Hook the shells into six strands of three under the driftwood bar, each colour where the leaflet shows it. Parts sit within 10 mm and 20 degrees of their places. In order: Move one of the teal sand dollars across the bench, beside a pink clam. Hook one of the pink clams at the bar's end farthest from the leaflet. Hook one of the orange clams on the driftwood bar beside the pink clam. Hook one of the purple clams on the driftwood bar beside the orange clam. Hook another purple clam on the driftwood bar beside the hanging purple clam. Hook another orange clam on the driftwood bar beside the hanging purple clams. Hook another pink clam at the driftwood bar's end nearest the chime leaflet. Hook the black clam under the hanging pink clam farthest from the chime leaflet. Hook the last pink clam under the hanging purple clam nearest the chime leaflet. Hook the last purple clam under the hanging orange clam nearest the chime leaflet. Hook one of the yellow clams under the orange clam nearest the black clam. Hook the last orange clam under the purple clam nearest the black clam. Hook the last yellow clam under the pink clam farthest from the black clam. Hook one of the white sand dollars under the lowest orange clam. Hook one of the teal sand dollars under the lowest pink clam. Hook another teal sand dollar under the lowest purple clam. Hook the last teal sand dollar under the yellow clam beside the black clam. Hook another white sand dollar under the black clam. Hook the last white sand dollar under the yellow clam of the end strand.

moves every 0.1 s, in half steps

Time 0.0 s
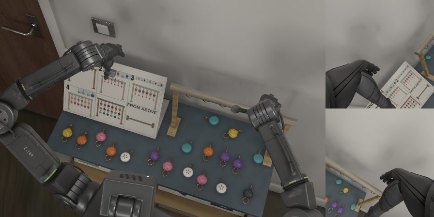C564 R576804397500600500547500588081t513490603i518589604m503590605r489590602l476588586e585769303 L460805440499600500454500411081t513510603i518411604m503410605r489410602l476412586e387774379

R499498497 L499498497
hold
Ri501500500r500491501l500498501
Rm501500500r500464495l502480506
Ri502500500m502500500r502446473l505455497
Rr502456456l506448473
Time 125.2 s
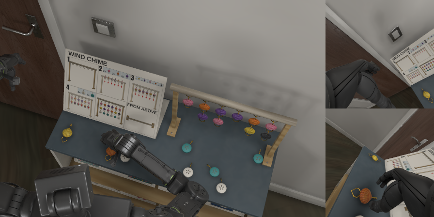C564 R448909410500600505423496564043t513512605i520567606m505567605r491534555l482533550e527878349 L383805430500600500485500401081t513510603i518411604m503410605r489410602l476412586e334774348

R487538499485478500500
hold
hold
hold
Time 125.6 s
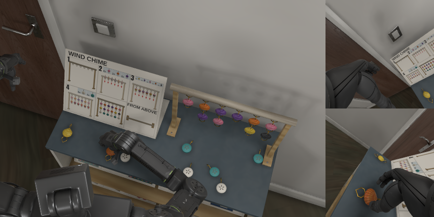C564 R447912410500600500419500558043t513512605i520567606m505567605r491534555l482533550e525877351 L383805430500600500485500401081t513510603i518411604m503410605r489410602l476412586e334774348

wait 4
R503500499
hold
hold
hold
R502512496t500496500i500503500m500504500
R502524496
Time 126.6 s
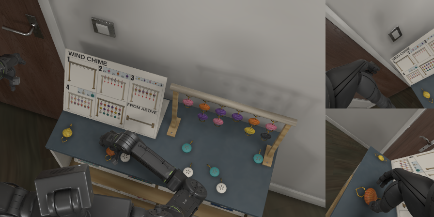C564 R447914410500600500419500558046t513510605i520569606m505569605r491534555l482533550e525877351 L383805430500600500485500401081t513510603i518411604m503410605r489410602l476412586e334774348

R502534496t500497500
R502538496500500500500
R503528497
hold
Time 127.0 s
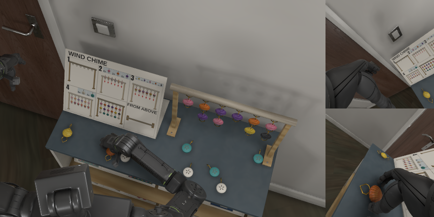C564 R448919410500600500419500558049t513508605i520570606m505571605r491534555l482533550e524879350 L383805430500600500485500401081t513510603i518411604m503410605r489410602l476412586e334774348

hold
R501502498
hold
hold
R501502498t500506500i500495500m500494500
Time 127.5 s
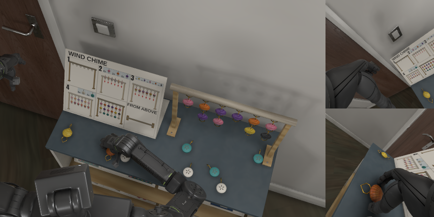C564 R448920410500600500419500558049t513508605i520570606m505571605r491534555l482533550e524879349 L383805430500600500485500401081t513510603i518411604m503410605r489410602l476412586e334774348

R499506497498500499500t500511500i500489500m500489500
R499506497t500512500i500488500m500488500
Rt500505500i500497500m500495500
Rt501505499i499498499m500499499r500500499
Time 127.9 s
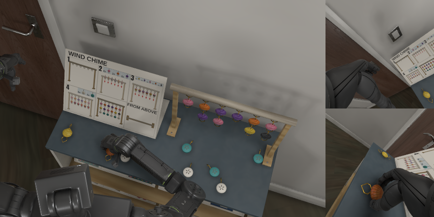C564 R447920410500600500419501558035t512515605i521562606m505562606r491534555l482533550e524879350 L383805430500600500485500401081t513510603i518411604m503410605r489410602l476412586e334774348

Rt501512497i499496498m500497498r500500498l500500498
Rt501515497i499493499m500495498r500500497
R503498499i499493499
R501486498t501515497i499491499m500493498r500500498l501500498
R504472500502498501500r500500498
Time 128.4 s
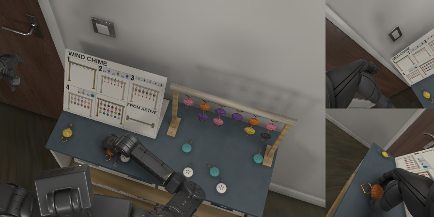C564 R447920410501600499419501558033t512516604i520562605m505562605r491533553l482533548e524879350 L383805430500600500485500401081t513510603i518411604m503410605r489410602l476412586e334774348

R522458499510498498500r500500498l501500498
R546448500521500492500r500500498l500500498
R576444501532500488500
R601444503539500486500r500500498l500500498
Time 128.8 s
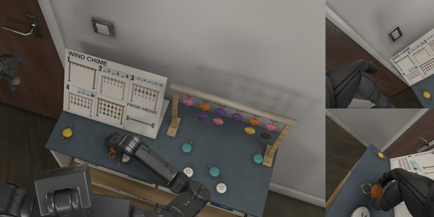C564 R453913410504600509418498558033t512516604i520562606m505562605r492533550l482533545e530877348 L383805430500600500485500401081t513510603i518411604m503410605r489410602l476412586e334774348

R619446502544498484500
R627450499544498484500
R630452498545498483500
R631454496545500483500t502515497r500501499l500501499
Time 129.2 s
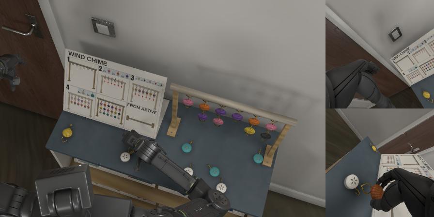C564 R474904412512594533418490556033t512516604i520562606m505562605r492533549l482533544e546871338 L383805430500600500485500401081t513510603i518411604m503410605r489410602l476412586e334774348

R631456495545500483500
R632458493545498483500
R633460491545498483500
R634462489547500483500
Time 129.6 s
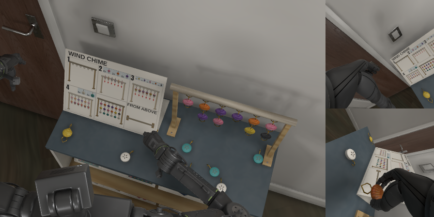C564 R496897412519581556416484552033t513516604i520562606m505562605r492534548l482534543e560860324 L383805430500600500485500401081t513510603i518411604m503410605r489410602l476412586e334774348

R632462488547500483500r500501499l500501500
R633462486547500483500
R631462486546498481500
R628464487546498481500
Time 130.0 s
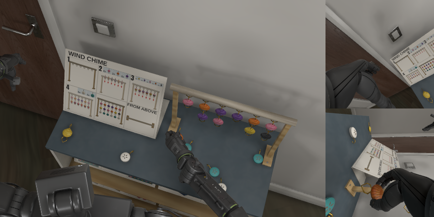C564 R518889411526561575415478547033t513516604i520562606m505562605r492535547l482535543e567850308 L383805430500600500485500401081t513510603i518411604m503410605r489410602l476412586e334774348

R629466485546498481500
R634468485546500481500r499501500
R639468483544500480500
R641470481544502480500
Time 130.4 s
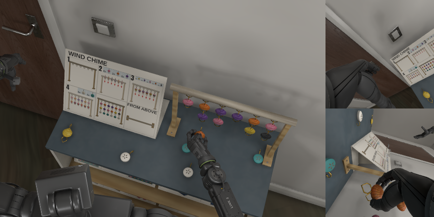C564 R538882411528537588411475539033t513516604i520562606m505562605r491536547l482535543e563854293 L383805430500600500485500401081t513510603i518411604m503410605r489410602l476412586e334774349

R638472484545502483500
R629474491545504483500
R607480501541504485500
R578486511536502488500
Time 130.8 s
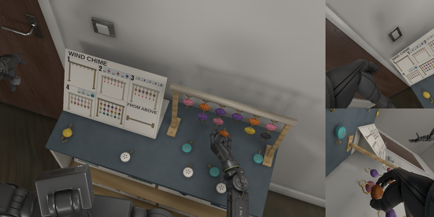C564 R559877410531512594409475533033t513516604i520562606m505562605r491536547l482535543e554866289 L383805430500600500485500401081t513510603i518411604m503410605r489410602l476412586e334774349

R547494512526502492500
hold
hold
hold
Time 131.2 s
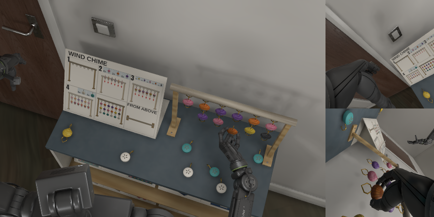C564 R565876412532500595408474531033t513516604i520562606m505562605r491536547l482535543e550871293 L383805430499600500485500401081t513510603i518411604m503410605r489410602l476412586e334774349

hold
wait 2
R498498499
R496498498
hold
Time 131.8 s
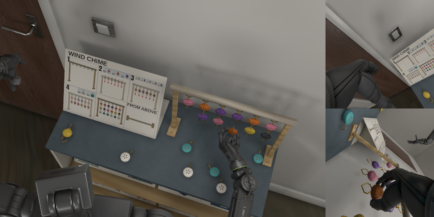C564 R565876412532500595408474531033t513516604i520562606m505562605r491536547l482535543e550871293 L383805430499600500485500401081t513510603i518411604m503410605r489410602l476412586e334774349

hold
hold
R506498511497498501500
R512498523496498505500
